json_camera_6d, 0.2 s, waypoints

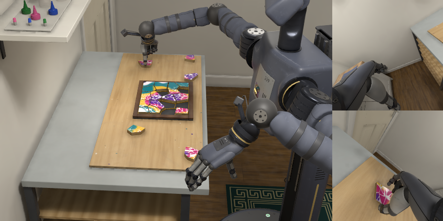R -95 -244 2192, -1 84 54, 3 -54 84, 39, tips 15 10 124, 15 84 126, 6 43 74, -10 40 66, -21 39 59. L 117 172 1187, -1 84 54, 98 -10 17, 96, tips 15 12 123, 21 -106 124, 4 -106 125, -13 -107 122, -28 -104 102. Base. Camera 1867, 1 -84 -54
{"right": {"position": [-0.095, -0.244, 2.192], "rotation": [-0.999, -0.029, 0.022, 0.034, -0.539, 0.842], "gripper": 0.039, "thumb": [0.015, 0.010, 0.124], "index": [0.015, 0.084, 0.126], "middle": [0.006, 0.043, 0.074], "ring": [-0.010, 0.040, 0.066], "little": [-0.021, 0.039, 0.059]}, "left": {"position": [0.117, 0.172, 1.187], "rotation": [-0.201, -0.532, 0.822, 0.980, -0.102, 0.174], "gripper": 0.096, "thumb": [0.015, 0.012, 0.123], "index": [0.021, -0.106, 0.124], "middle": [0.004, -0.106, 0.125], "ring": [-0.013, -0.107, 0.122], "little": [-0.028, -0.104, 0.102]}, "base": [0.000, 0.000, 0.000]}

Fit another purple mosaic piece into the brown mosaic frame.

{"right": {"position": [-0.097, -0.237, 2.196], "rotation": [-0.999, -0.025, 0.028, 0.037, -0.542, 0.840], "gripper": 0.035, "thumb": [0.015, 0.014, 0.124], "index": [0.015, 0.081, 0.126], "middle": [0.006, 0.043, 0.074], "ring": [-0.010, 0.040, 0.066], "little": [-0.021, 0.039, 0.060]}, "left": {"position": [0.117, 0.173, 1.187], "rotation": [-0.201, -0.533, 0.822, 0.980, -0.101, 0.174], "gripper": 0.096, "thumb": [0.015, 0.012, 0.123], "index": [0.021, -0.106, 0.124], "middle": [0.004, -0.106, 0.125], "ring": [-0.013, -0.107, 0.122], "little": [-0.028, -0.104, 0.102]}, "base": [0.000, 0.000, 0.000]}
